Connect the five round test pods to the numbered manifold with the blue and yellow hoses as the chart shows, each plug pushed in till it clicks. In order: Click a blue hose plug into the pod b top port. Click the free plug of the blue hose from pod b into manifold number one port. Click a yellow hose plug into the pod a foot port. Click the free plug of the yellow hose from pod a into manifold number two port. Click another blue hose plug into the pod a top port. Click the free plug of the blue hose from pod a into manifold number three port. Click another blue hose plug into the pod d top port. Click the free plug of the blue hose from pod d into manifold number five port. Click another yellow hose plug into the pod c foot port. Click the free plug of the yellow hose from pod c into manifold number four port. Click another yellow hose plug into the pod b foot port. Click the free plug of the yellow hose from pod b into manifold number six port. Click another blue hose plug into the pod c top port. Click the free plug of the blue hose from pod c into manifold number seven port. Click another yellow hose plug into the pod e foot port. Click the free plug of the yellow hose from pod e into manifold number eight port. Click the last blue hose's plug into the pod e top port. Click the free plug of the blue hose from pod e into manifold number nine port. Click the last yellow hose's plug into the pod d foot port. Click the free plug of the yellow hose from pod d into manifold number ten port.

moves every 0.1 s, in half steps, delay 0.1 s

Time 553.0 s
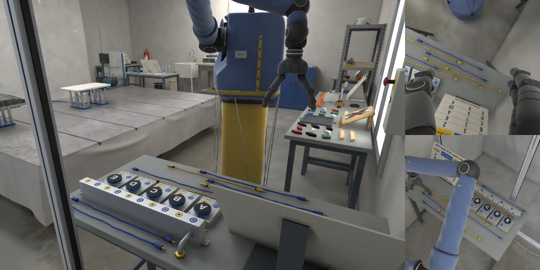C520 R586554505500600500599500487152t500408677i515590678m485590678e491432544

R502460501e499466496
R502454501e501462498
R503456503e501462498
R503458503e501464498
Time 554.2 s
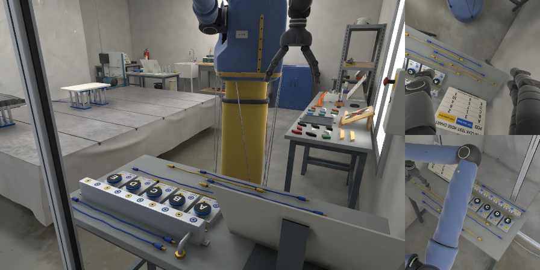C520 R586530505500600500599500487152t500408677i515590678m485590678e491407543

hold
hold
hold
hold
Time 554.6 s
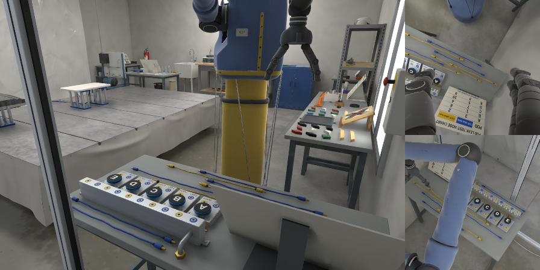C520 R586529505500600500599500487152t500408677i515590678m485590678e491407543

B501501500
R503498503 B506505499
B515514497
B525524495
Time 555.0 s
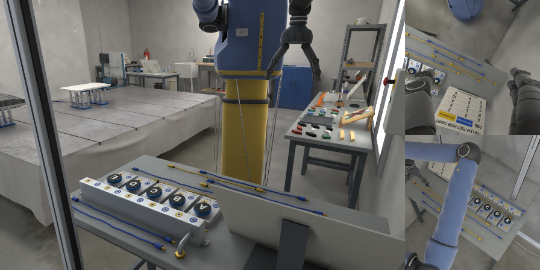C520 R587529503500600500599500486152t500408677i515590678m485590678e493407540

B532531493
B538535492
B538535493
B535533494
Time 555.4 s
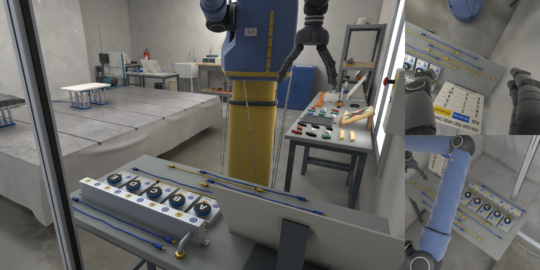C520 R597530484500600500599501484152t500408677i515590678m485590678e502407525

B526525495
B517516496
hold
hold
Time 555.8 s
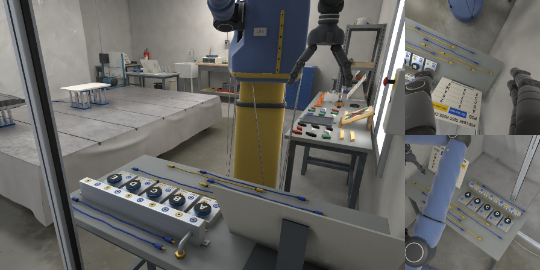C520 R600529476500600500599501483152t500408677i515590678m485590678e505406519

hold
hold
hold
hold
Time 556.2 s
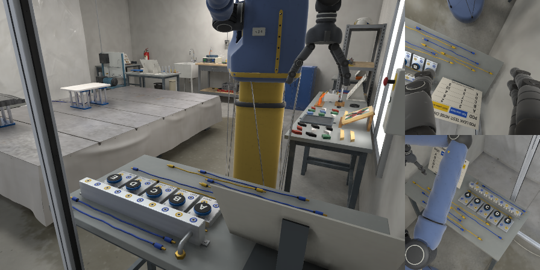C520 R599529477500600500599500483152t500408677i515590678m485590678e506407518

hold
hold
hold
hold
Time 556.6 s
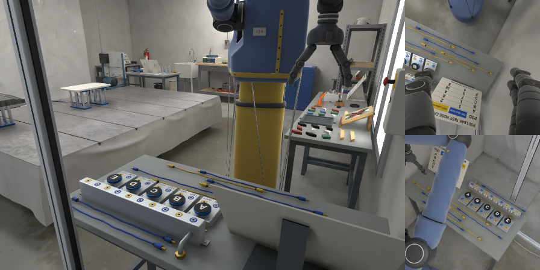C520 R600529477500600500599500483152t500408677i515590678m485590678e506407518

hold
hold
hold
hold
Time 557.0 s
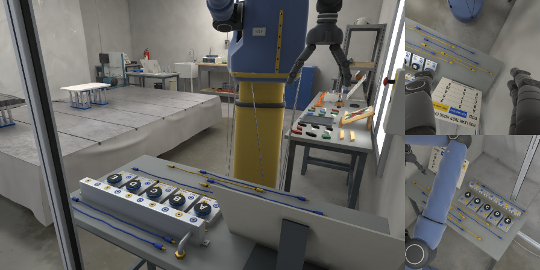C520 R600529477500600500599500483152t500408677i515590678m485590678e506407518

hold
hold
hold
hold
hold
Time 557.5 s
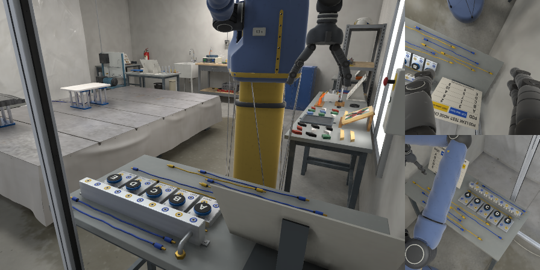C520 R600529477500600500599500483152t500408677i515590678m485590678e506407518

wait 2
R505498503
R507500502499498498500
R510500503
R511502502499496498500
R514502504499496496500e496518493
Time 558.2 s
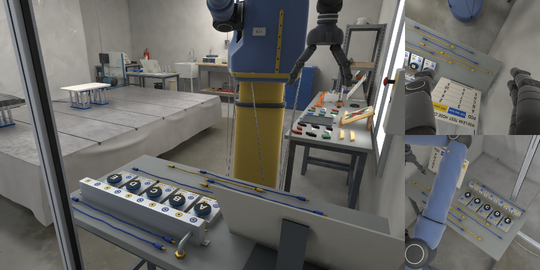C520 R601529477501600500599499484152t500408677i515590678m485590678e506407518

R516504503499496496500e490524491
R518504502500494494500e492526490
R522504503500492494500e495524491
R524506502498492494500e492528490
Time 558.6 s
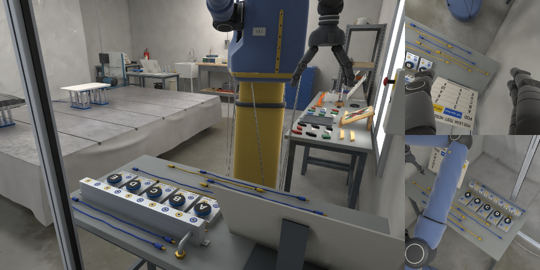C520 R604531477504600500599496488152t500408677i515590678m485590678e504412517

R527506504497492492500e492530490
R528506503497492491500e488532489
R530506502497492491500e488534489
R530506502497490491500e490536489
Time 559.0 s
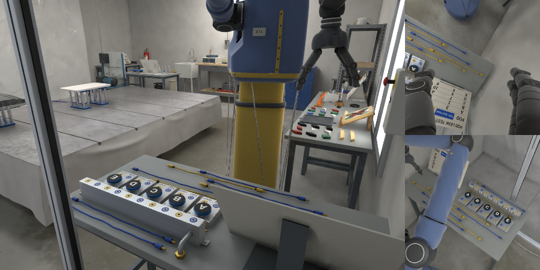C520 R609532477510600499599490494152t500408677i515590678m485590678e503417515

R533506504498490488500e485544488
R535504503498488488500e483544489
R534504501495488487500e482546489
R539504502495488487500e486544490
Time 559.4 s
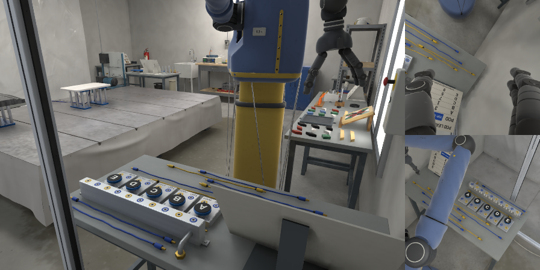C520 R615534477518598498598483503152t500408677i515590678m485590678e500425513

R539504502495490487500e482552489
R540502501493490485500e482556489
R538502500493490485500e482554491
R537500498492488484500e478558493
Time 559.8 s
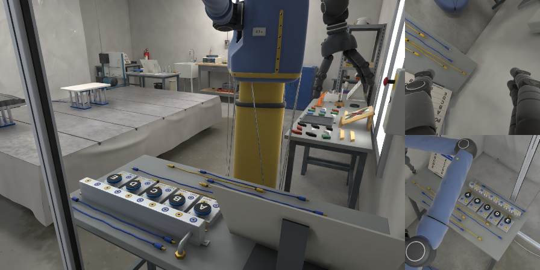C520 R623535477527596496596473511152t500408677i515590678m485590678e498434511

R539498497492488484500e478562493
R539496495492490484500e481562494
R539494495492490482500e482564496
R535494492490492482500e478570497
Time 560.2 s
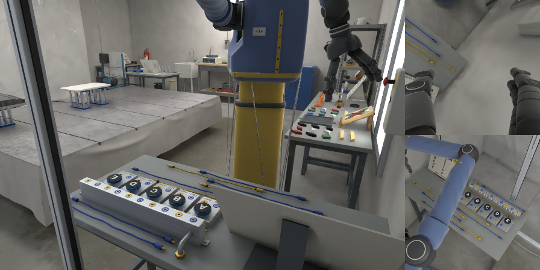C520 R631535475538592494591464520152t500408677i515590678m485590678e494446509

R533492491490492482500e474570498
R532492489487492481500e479572501
R529488486487494481500e478574503
R526490485487496481500e474580505
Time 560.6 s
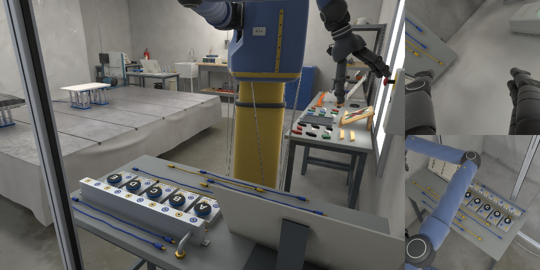C520 R638533473550586490584454529152t500408677i515590678m485590678e490460509

R523486482487496481500e477576506
R521490480485496482500e476580510
R516488478484498484500e480582511
R513486477484500484500e479580513
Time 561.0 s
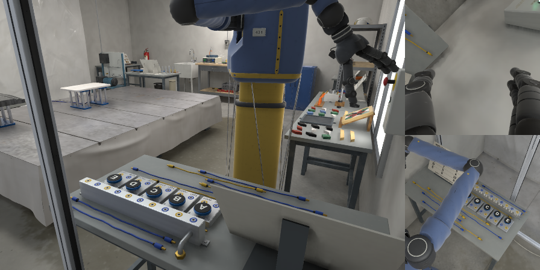C520 R642530468561578484577447536152t500408677i515590678m485590678e486474510

R511494477484500484500e480584515
R508490474484500484500e477580518
R504494475485502486500e482584521
R500498475483502487500e487588523
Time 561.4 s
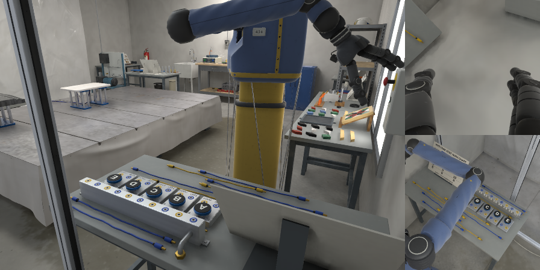C520 R644529463568569477571444542152t500408677i515590678m485590678e483490513

R500500475481502487500e486588526
R496504476482504489500e488586527
R497506478482506491500e489584529
R493508479483506493500e492584532
